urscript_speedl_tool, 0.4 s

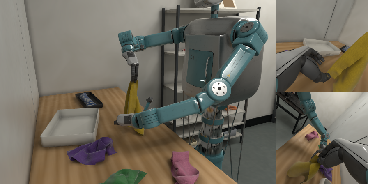R -24 240 1025, 0 100 0, 21 0 -98, 0, tips 16 44 122, 18 56 125, 4 53 123. L -57 420 928, 4 52 85, 100 0 -4, 43, tips 15 -18 124, 21 -75 126, 4 -76 125. Base. Camera 532, -1 29 96, 100 2 0

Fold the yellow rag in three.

speedl(in_tool([0.000, 0.000, 0.000, 0.00, 0.00, 0.00]), a=5) # right
rq_move(255) # right
set_thumb([0.000, 0.000, 0.000]) # right
set_index([0.000, 0.000, 0.000]) # right
set_middle([0.000, 0.000, 0.000]) # right
speedl(in_tool([-0.003, 0.004, 0.098, 0.00, 0.00, 0.00]), a=5) # left
rq_move(140) # left
set_thumb([0.000, 0.000, 0.000]) # left
set_index([0.000, 0.000, 0.000]) # left
set_middle([0.000, 0.000, 0.000]) # left
set_base([0.000, 0.000, 0.000])
